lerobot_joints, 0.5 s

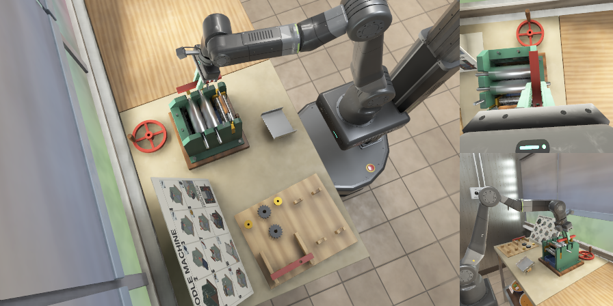R joints 14 31 62 5 66 -15, 648 -195 231, 37 -1 -93, -1 -100 1, 18. Torso joints 291. Base. Camera 729 362 1144, -9 -30 -95, -93 37 -3
{"j1.pos": 14.0, "j2.pos": 31.2, "j3.pos": 61.9, "j4.pos": 5.0, "j5.pos": 65.8, "j6.pos": -14.8, "grip.pos": 16, "t1.pos": 291.2, "forward.pos": 0.0, "left.pos": 0.0, "turn_left.pos": 0.0}

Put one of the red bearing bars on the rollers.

{"j1.pos": 13.8, "j2.pos": 31.2, "j3.pos": 62.5, "j4.pos": 4.9, "j5.pos": 65.2, "j6.pos": -14.6, "grip.pos": 0, "t1.pos": 291.3, "forward.pos": 0.0, "left.pos": 0.0, "turn_left.pos": 0.0}
